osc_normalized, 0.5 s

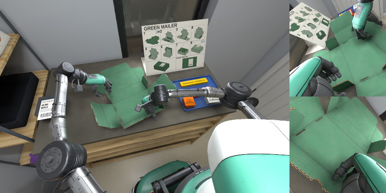R 460 26 29, -29 -6 -96, 94 18 -29, 53, tips 15 -5 125, 21 55 124, 4 72 125, -12 60 122, -28 91 109. L 622 223 102, -11 -2 -99, -20 98 0, 35, tips 15 -22 124, 21 -72 126, 4 -72 125, -12 -72 122, -28 -75 109. Base. Camera 174 176 679, 51 -21 -84, -38 -93 1

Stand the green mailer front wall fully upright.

[0.008, -0.001, 0.021, 0.000, 0.000, 0.000, 0.22, 0.000, 0.000, 0.000, 0.000, 0.000, 0.000, 0.000, 0.000, 0.000, 0.000, 0.000, 0.000, 0.000, 0.000, 0.000, 0.000, 0.001, -0.010, 0.000, 0.000, 0.000, 0.28, 0.000, 0.000, 0.000, 0.000, 0.000, 0.000, 0.000, 0.000, 0.000, 0.000, 0.000, 0.000, 0.000, 0.000, 0.000, 0.000, 0.000, 0.000]
